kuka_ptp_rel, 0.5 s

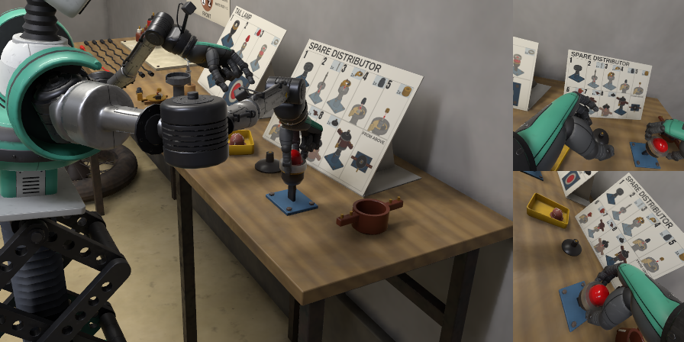R joints 117 69 -112 113 92 -48 4, 508 -215 99, -1 -2 -100, 78 63 -1, 52, tips 15 14 124, 24 81 125, 6 80 125, -10 41 57, -22 41 52. L joints 51 33 -35 133 34 -86 96, 484 16 219, 24 -71 -66, -95 -32 0, 49, tips 15 -3 125, 15 -90 126, 6 -43 74, -10 -41 66, -22 -39 60. Torso joints 235. Base. Camera -123 -1239 646, 42 80 -43, 89 -46 1

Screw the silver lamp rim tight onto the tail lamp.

R: PTP_REL {A1 -0.80, A2 -8.78, A3 1.39, A4 7.59, A5 -29.81, A6 -26.16, A7 71.56}
R: GRIP(36.6)
R: SET_thumb({thumb_x 1.5, thumb_y 7.1, thumb_z -3.1})
R: SET_index({index_x -0.6, index_y -2.9, index_z -0.5})
R: SET_middle({middle_x 0.3, middle_y -3.1, middle_z -1.8})
R: SET_ring({ring_x -0.9, ring_y 1.6, ring_z -1.2})
